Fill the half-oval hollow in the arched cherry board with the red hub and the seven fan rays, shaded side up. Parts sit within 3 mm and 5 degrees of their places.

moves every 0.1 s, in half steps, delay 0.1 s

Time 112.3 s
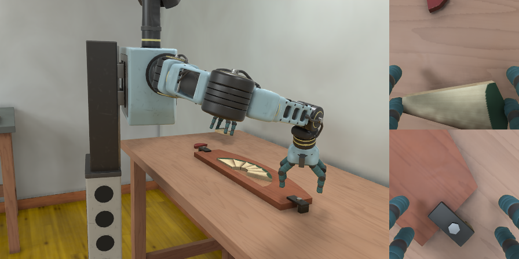C513 R579593499512594531594499465087t519448631i519551631m481552631r481449631e516523433 L535596678471594483450500586102t519559631i519441631m481439631r481560631e477528672

L501490459500526500500
L507488430500544500500r500487503
L511486401500562500500e519490493
L513488377500578500500m500513503e536488487
L515488362500586500500e547496480
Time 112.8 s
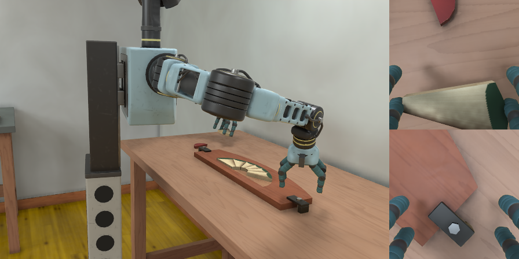C513 R579593499512594531594499465087t519448631i519551631m481552631r481449631e516523434 L536594667467594491474500596102t519559631i519441631m481440631r481560631e478527672

L518490354499592502500m500514503r500486503e560500471
L517494352499594502500
L520496351499594502500
L520498351500594500500
L521498349500594500500m500515503
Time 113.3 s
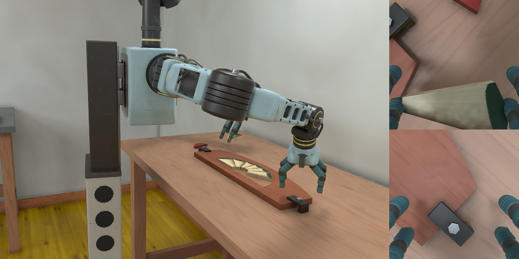C513 R580593499512594531594499465087t519448631i519551631m481552631r481449631e516523433 L540593638468594513538500593102t519559631i519441631m481440631r481560631e489526666

L524500348498594499500r500485503
L524500348498594499500
L524500348498594499500
L525500347498594499500m500516503
L525500347498594499500
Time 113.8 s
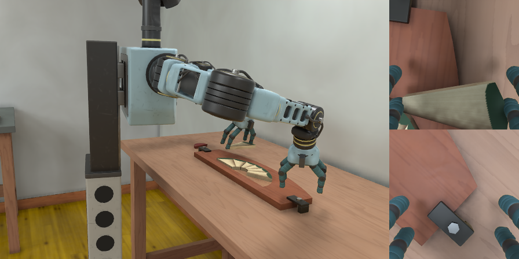C513 R580593499512594531594499465087t519448631i519551631m481552631r481449631e516523434 L546593608483594531587500549102t519559631i519441631m481440631r481560631e506527651

L526498345498594499500
L527498343498594499500r500484503
L527498343498594499500
L527500343498594499500m500517503
L527504343498592499500
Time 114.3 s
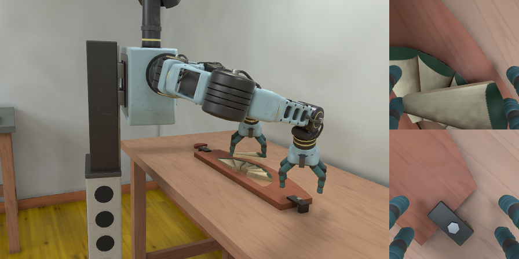C513 R580593499512594531594499465087t519448631i519551631m481552631r481449631e516523434 L553593576505594535599501485102t519559631i519441631m481440631r481560631e518527628

L528510346497590498500
L524516360497582498500r500483503
L519522383498570496500
L514522415498552496500
L508518449498532496500m500518503
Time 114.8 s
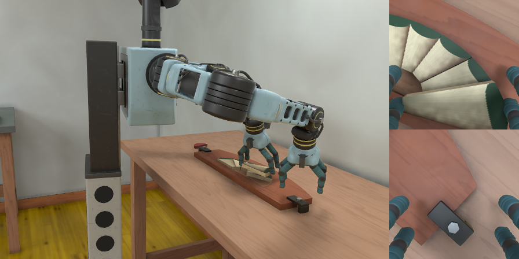C513 R580593499512594531594499465087t519448631i519551631m481552631r481449631e516523434 L558596547523594526574501433102t519559631i519441631m481440631r481560631e521527605

L504512474498516499500
hold
Lr500482503
hold
L499500502498500499500
Lm500519503
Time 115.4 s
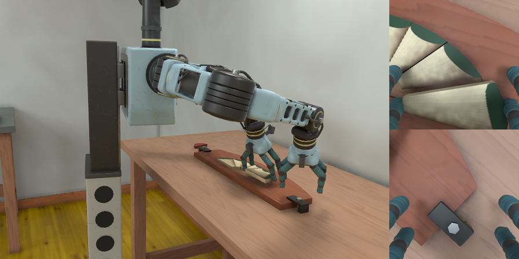C513 R580593499512594531594499465087t519448631i519551631m481552631r481449631e516523434 L559598542526594524567500426102t519559631i519441631m481440631r481560631e520529599

hold
hold
L497504505r500481503
L498510508498500499500
L496514511
L492514514
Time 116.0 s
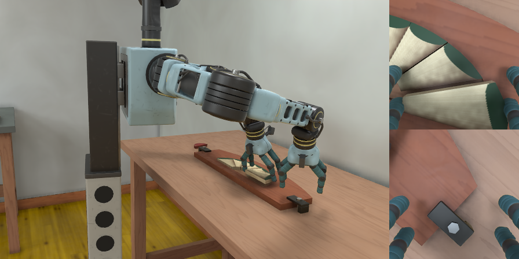C513 R580593499512594531594499465087t519448631i519551631m481552631r481449631e516523434 L559599542526594523567499426102t519559631i519441631m481440631r481560631e520529600

L489510514m500520503
L489506514
L491504511r500480503
L496504507
L497504501
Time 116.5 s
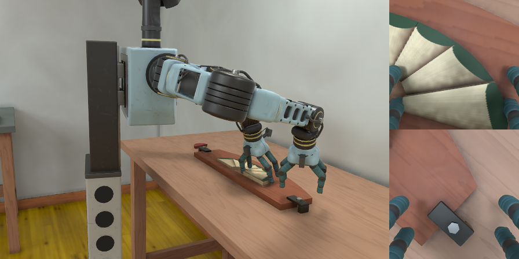C513 R580593499512594531594499465087t519448631i519551631m481552631r481449631e516523434 L558602544526594522567499426102t519559631i519441631m481440631r481560631e521530603

hold
L498502499
Lm500521503
hold
L497498501r500479503
hold
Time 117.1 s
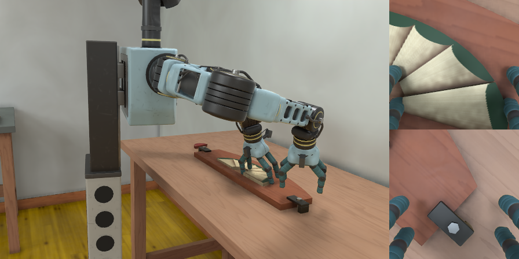C513 R580593499512594531594499465087t519448631i519551631m481552631r481449631e516523434 L558602544526594522567499426102t519559631i519441631m481440631r481560631e520530602

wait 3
L498498503
Lm500522503
Lr500478503
hold
hold
Lt500513497i500487497m500508504r500492504
Lt500513496i500487496m500505503r500495503
L498498499m500503503r500497503
L498496499m500501501r500499501
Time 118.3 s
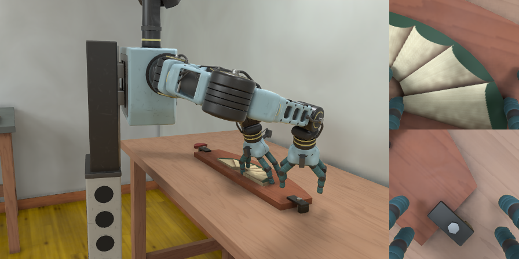C513 R580593499512594531594499465087t519448631i519551631m481552631r481449631e516523434 L558602544526594522567499426112t519570629i519431629m481439632r481561632e520530602

L500492500m500499500r500501500
L499486502i500499500m500497499r500503499
L499478502m500495498r500506498
L496470502m500492496r500509496
L493466508m500492496r500508496
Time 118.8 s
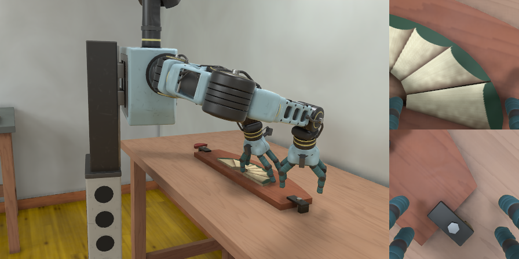C513 R580593499512594531594499465087t519448631i519551631m481552631r481449631e516523434 L558600544526594522567499426112t519572628i519428628m481435631r481565631e521529602

L489464519499500502500m500494497
L479466543498500503500
L469472570497500505500
L455482601494500506500
L445490626492500509500
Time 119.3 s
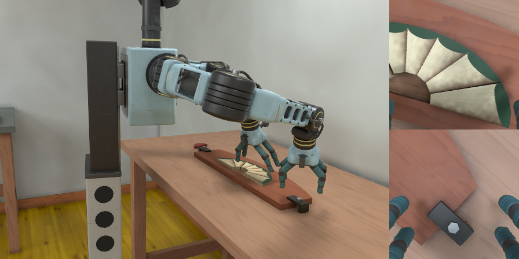C513 R580593499512594531594499465087t519448631i519551631m481552631r481449631e516523434 L555593551525595521567499426112t519572627i519428628m481429628r481572628e521525610

L437496639491500511500
L433500646493500512500
L431502650493500512500
L430502651493500512500
L430502651493500512500e397484639
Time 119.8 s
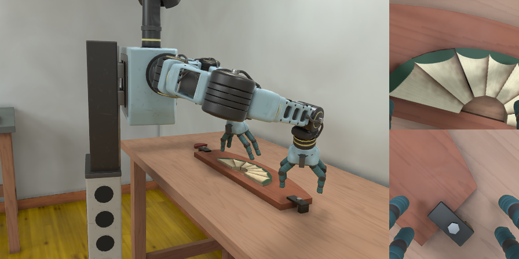C513 R580593499512594531594499465087t519448631i519551631m481552631r481449631e516523434 L543593579519597515566498425112t519572627i519428628m481428628r481572628e514523640

L430502651493500512500
L431504650493502512500
L431504650493502512500
L430504651493502512500
L428504650493500512500
